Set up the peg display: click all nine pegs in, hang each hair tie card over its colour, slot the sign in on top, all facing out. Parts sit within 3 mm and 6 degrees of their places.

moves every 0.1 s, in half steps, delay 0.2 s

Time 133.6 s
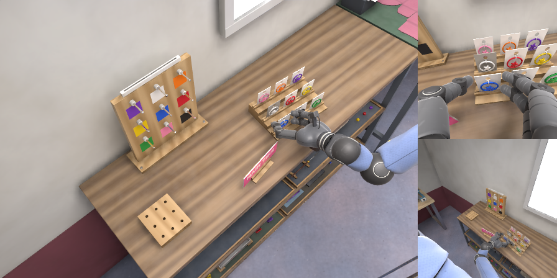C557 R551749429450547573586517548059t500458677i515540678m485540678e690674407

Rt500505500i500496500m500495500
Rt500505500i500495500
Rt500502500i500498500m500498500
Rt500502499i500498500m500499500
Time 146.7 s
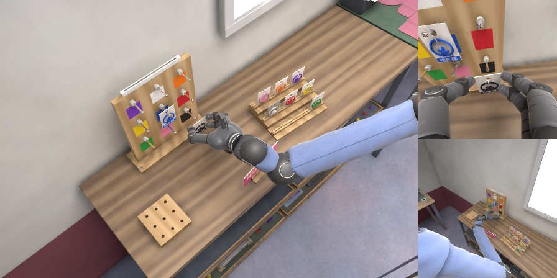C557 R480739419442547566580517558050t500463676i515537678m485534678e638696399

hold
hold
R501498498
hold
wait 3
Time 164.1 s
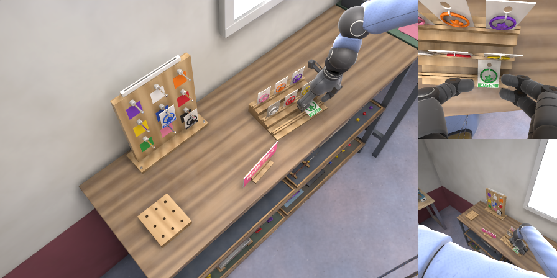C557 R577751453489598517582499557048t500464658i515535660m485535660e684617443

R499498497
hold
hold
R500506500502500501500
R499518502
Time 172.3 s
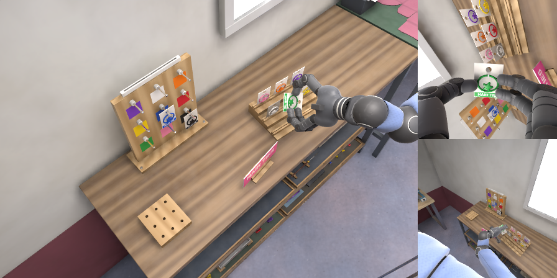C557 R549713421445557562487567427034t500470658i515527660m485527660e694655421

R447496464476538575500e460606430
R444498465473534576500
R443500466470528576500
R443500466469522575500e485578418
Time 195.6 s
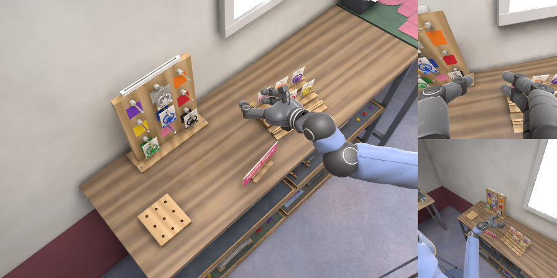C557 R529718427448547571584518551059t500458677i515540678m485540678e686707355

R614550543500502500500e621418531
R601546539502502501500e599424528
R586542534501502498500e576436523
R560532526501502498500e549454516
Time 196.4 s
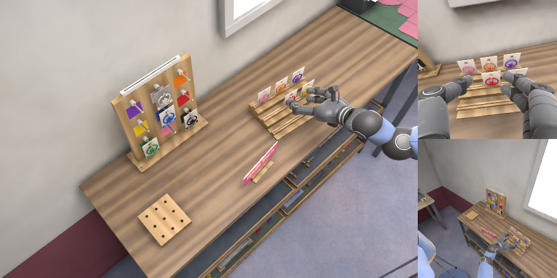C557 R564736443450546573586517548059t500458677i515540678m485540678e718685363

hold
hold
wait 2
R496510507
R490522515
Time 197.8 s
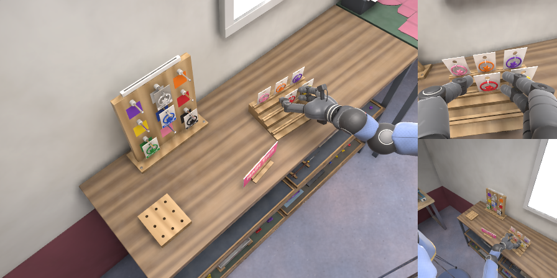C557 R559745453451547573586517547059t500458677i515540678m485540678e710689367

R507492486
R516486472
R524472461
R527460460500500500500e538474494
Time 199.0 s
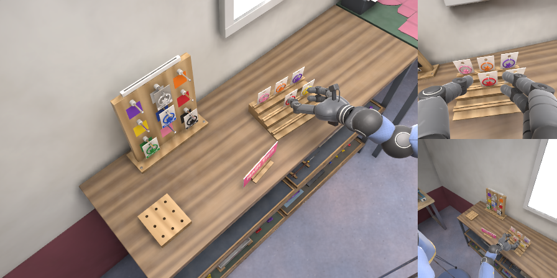C557 R565736444451547573586517547059t500458677i515540678m485540678e718685363

R489524512
R483532522
R479532527e477508520
R478524529
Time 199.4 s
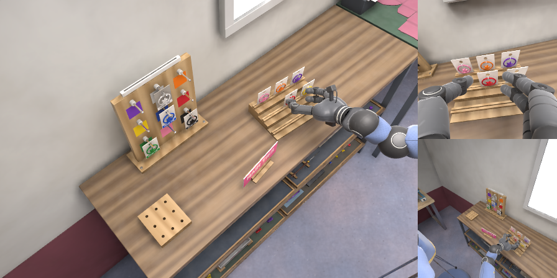C557 R563741447451547573586517547059t500458677i515540678m485540678e715687364

R482514524
R487504515
R494500506
R499498502
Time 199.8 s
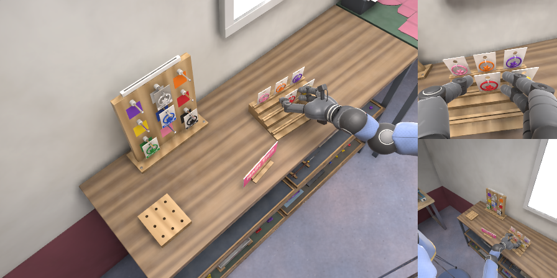C557 R559745452451547573586517547059t500458677i515540678m485540678e710689367

hold
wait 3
R499496497t500505500i500496500m500496500
Ri500495500
Rt500505500m500495500
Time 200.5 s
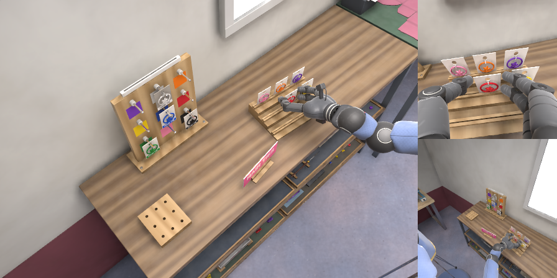C557 R558745453451547573586517547059t500458677i515540678m485540678e710689367

Rt500503499i500498500m500498500
hold
Rt500504499i500496499m500499500
hold
hold
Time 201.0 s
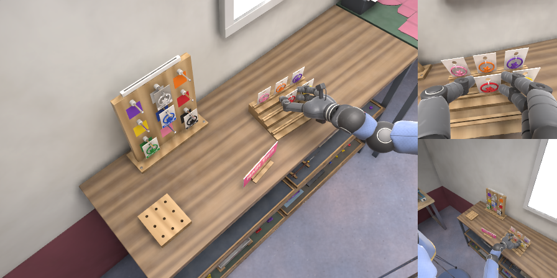C557 R558745453451547573586517547051t500463676i515537678m485535678e710689367

hold
R499482497
R497466493
R482448476500498500500e502494508
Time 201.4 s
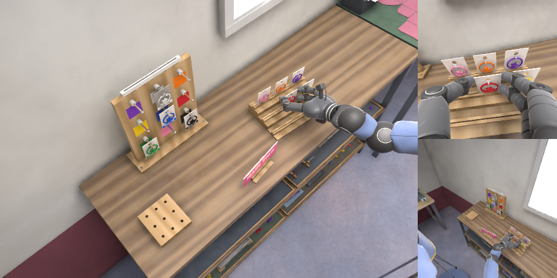C557 R558745453451547573586517547050t500463676i515537678m485535678e710689367

R462438455e486508503
R432436440500496500500e458534491
R408442433502494501500e431554480
R392450432502494501500e410562476
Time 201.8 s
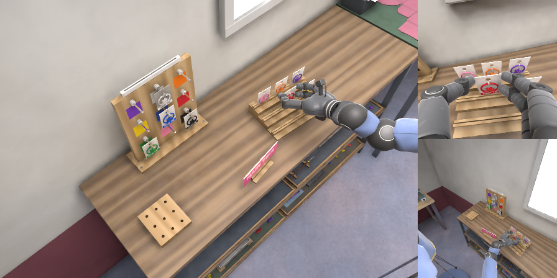C557 R553734447450547572586517548050t500463676i515537678m485535678e706692366

R388456437500494500500e397562477
R384462439500494500500e387560477
R382466442502494501500e380556477
R379468447502494501500e376548480
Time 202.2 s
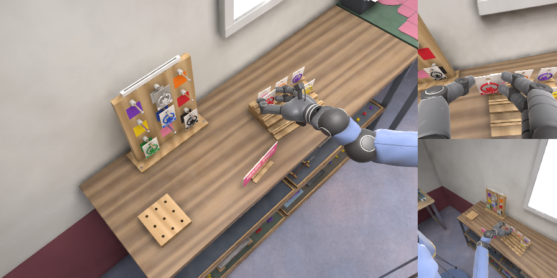C557 R530724434447547570584517552050t500463676i515537678m485535678e685706361

R378470452500494500500e374540483
R378474456500494500500e374532487
R379478462500494500500e379524491
R394482475e394514496
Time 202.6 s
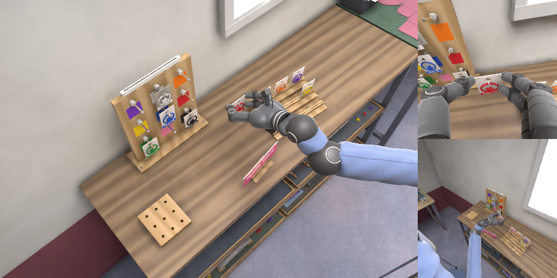C557 R504718423444547568581517556050t500463676i515537678m485535678e657715356

R415486484500496500500e416506499
R442492493e449502504
R467496499e471500507
R486496500
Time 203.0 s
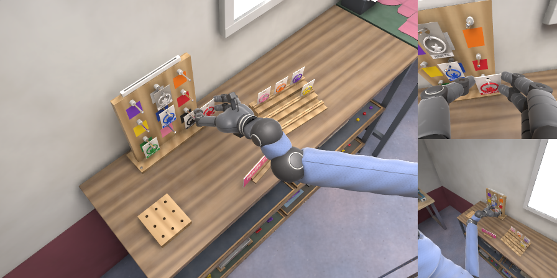C557 R483716419442547567580517558050t500463676i515537678m485535678e638717355

hold
hold
hold
hold
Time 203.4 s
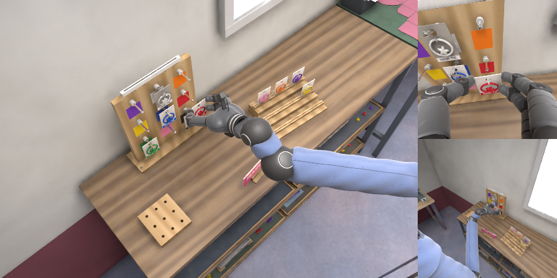C557 R480716419442547566580517558050t500463676i515537678m485535678e636717355

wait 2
R494496506
R486496514499502502500
R482498517
R484498513
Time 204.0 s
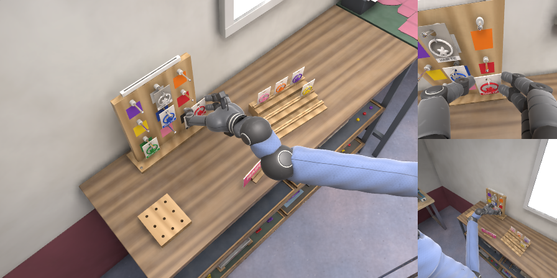C557 R479716421442547566580518558050t500463676i515537678m485535678e635717356

R487496513
R486496514e490494515
R484496516
R484496516
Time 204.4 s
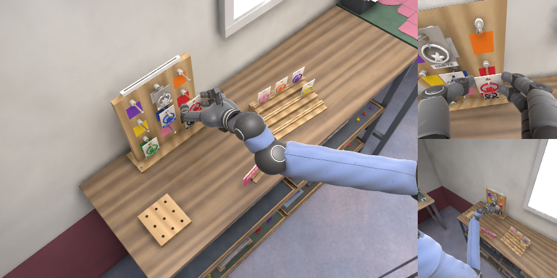C557 R475716424442547567580518557050t500463676i515537678m485535678e632717357

R484498513
R487498513
R491498506
R496498499
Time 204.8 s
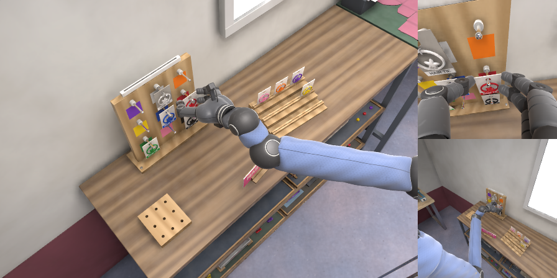C557 R472716428442547567580518557050t500463676i515537678m485535678e629716359

R499498497
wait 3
R501498496
R499498494
hold
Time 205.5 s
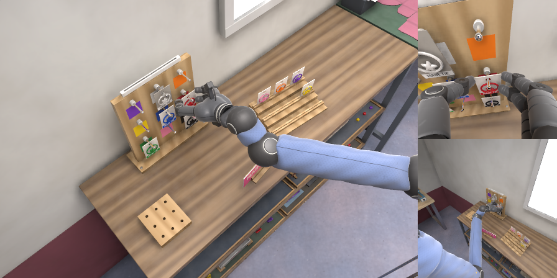C557 R472716429442547566580518557050t500463676i515537678m485535678e629716359

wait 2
Rt500501500i500498500
Rt500501500i500499500
Rt500498500i500502500m500502500
Rt500498500i500502500m500503500
Rt500498500
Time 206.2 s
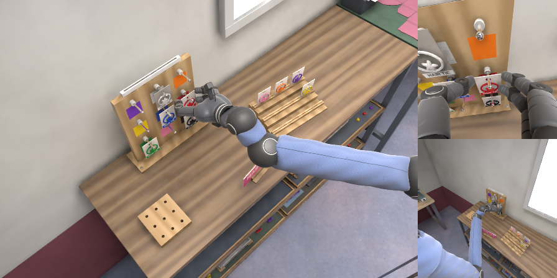C557 R471716428442547566580518557051t500463677i515538678m485535678e629716359

Rm500502500
R506496492t500499500i500499500
R515494481t500499500m500501500e513502502
R534492467e528504495
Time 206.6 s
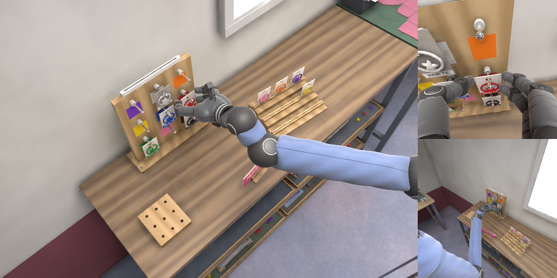C557 R471716428442547566580518557055t500461677i515539678m485537678e629716358

R556492453500502500500e544506484
R583498459500504500500e569504479
R608510479501506498500e597498485
R625518504501506498500e619490495
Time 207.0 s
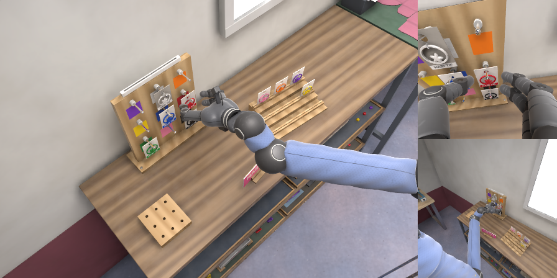C557 R480716421442547567580518557055t500460677i515538678m485538678e639717356

R630520522500506500500e631480509
R626520532502506501500e633470517
R622522537e634460523
R620522540501504498500e635450526
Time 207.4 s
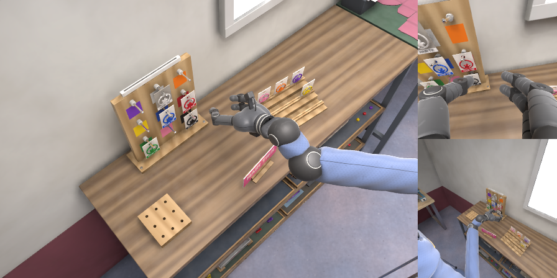C557 R506719423445547569582518554055t500460677i515538678m485538678e665713356

R622522541500504500500e632440529
R622522541500504500500e631430531
R621522543500504500500e627424533
R621522545e621414535
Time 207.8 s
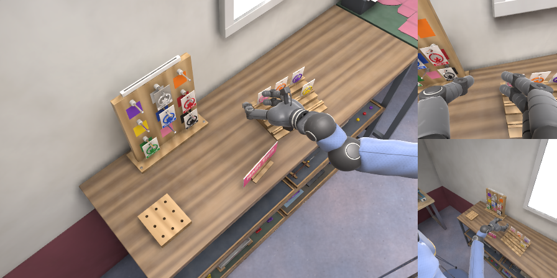C557 R532725432447547571584518551055t500460677i515538678m485538678e693702362

R619522546503504499500e615410534
R617524548
R612524549500504500500
R602522545e579414526
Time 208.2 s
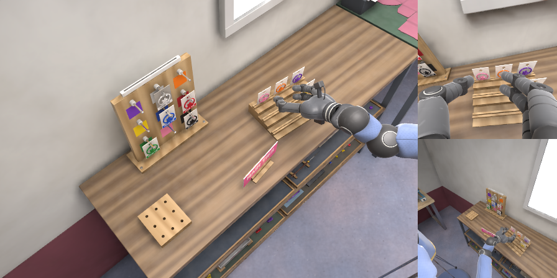C557 R557730443449546572585518549055t500460677i515538678m485538678e716684368

R584518537e561428524
R559514530e538448518
R536512522501502498500e519470511
R518506512e507486507
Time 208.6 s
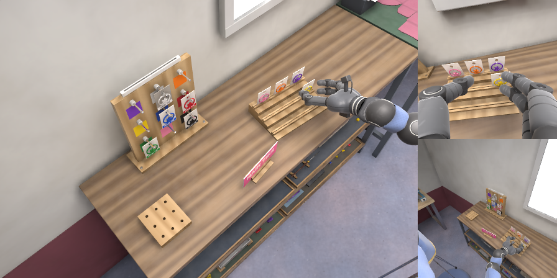C557 R577735452449547572586518548055t500460677i515538678m485538678e730669373

R506502502
hold
hold
hold
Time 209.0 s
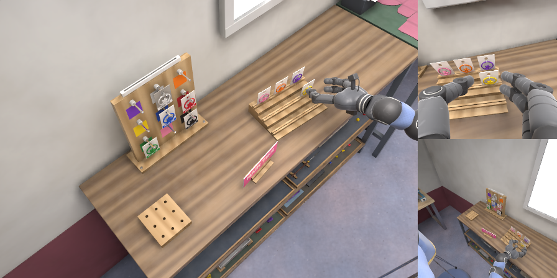C557 R581737455450547573586517548055t500460677i515538678m485538678e731667373

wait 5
R498498499
hold
hold
hold
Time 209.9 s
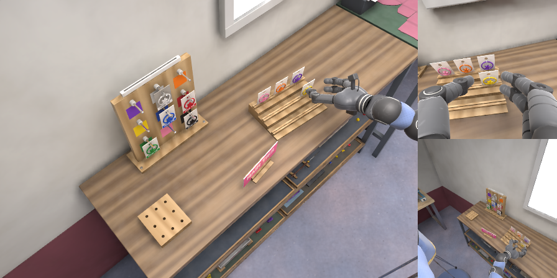C557 R581737455450547573586517547055t500460677i515538678m485538678e730668373

R495508504t500498500i500502500m500502500
R491520513
R486528524
R479528532
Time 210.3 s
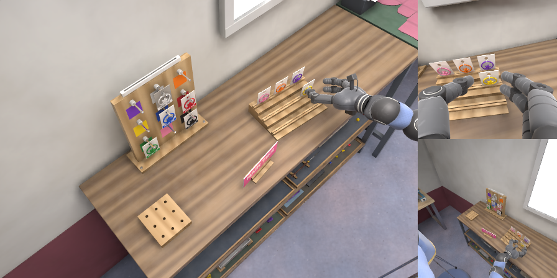C557 R580739456450547573586517547058t500459677i515539678m485539678e729669373

R478522529
R483510522e484504520
R489502512e492496519
R496500507e497496512
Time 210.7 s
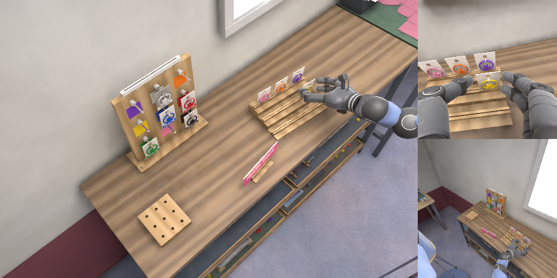C557 R576744462450547573586517547059t500459677i515540678m485540678e724673375

Re501496503
R499496497
hold
hold
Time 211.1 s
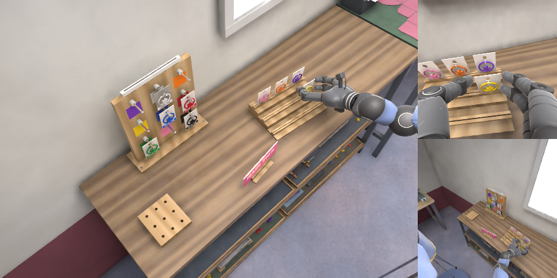C557 R575745464450547573586517548059t500459677i515540678m485540678e723673376

Rt500504500i500496500m500496500
Rt500505500i500495500
Rm500495500
Rm500498500
Rt500502499
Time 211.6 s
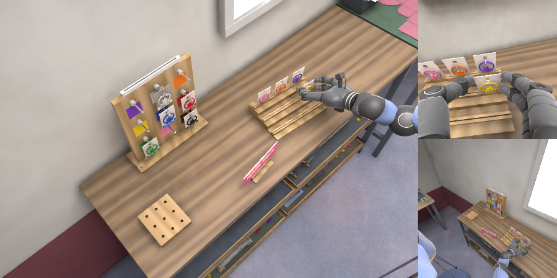C557 R575745464450547573586517547052t500462677i515537678m485535678e723673376

Rt500503499i500496499m500499500
hold
Rt500503500
hold
R499494497
R499482497
R497466493
R485448476500498500500
R467438456e501496506
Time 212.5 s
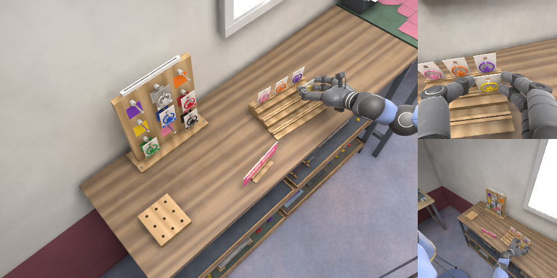C557 R575743464450547573586517547050t500463677i515537678m485534678e723672377

R435442439500496500500e475528495
R407456427e446562480
R391468422502496501500e424584470
R387476424502496501500e411588467
